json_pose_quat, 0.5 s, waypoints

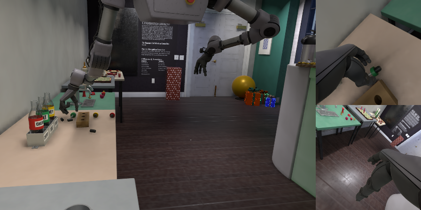R 336 -388 1040, 0 0 -100, 100 0 0, 96, tips 15 -12 123, 26 105 124, 5 106 125, -16 106 122, -40 102 103. L 456 424 805, -7 -25 -97, -27 -93 26, 45, tips 15 -17 124, 23 -77 126, 5 -77 125, -11 -40 66, -27 -37 60. Base. Camera -987 422 1188, 91 -35 -24, -35 -93 3
{"right": {"position": [0.336, -0.388, 1.040], "rotation": [0.000, -0.707, -0.707, 0.000], "gripper": 0.096, "thumb": [0.015, -0.012, 0.123], "index": [0.026, 0.105, 0.124], "middle": [0.005, 0.106, 0.125], "ring": [-0.016, 0.106, 0.122], "little": [-0.040, 0.102, 0.103]}, "left": {"position": [0.456, 0.424, 0.805], "rotation": [0.129, 0.982, -0.138, -0.020], "gripper": 0.045, "thumb": [0.015, -0.017, 0.124], "index": [0.023, -0.077, 0.126], "middle": [0.005, -0.077, 0.125], "ring": [-0.011, -0.040, 0.066], "little": [-0.027, -0.037, 0.060]}, "base": [0.000, 0.000, 0.000]}

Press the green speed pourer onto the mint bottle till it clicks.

{"left": {"position": [0.457, 0.427, 0.788]}}
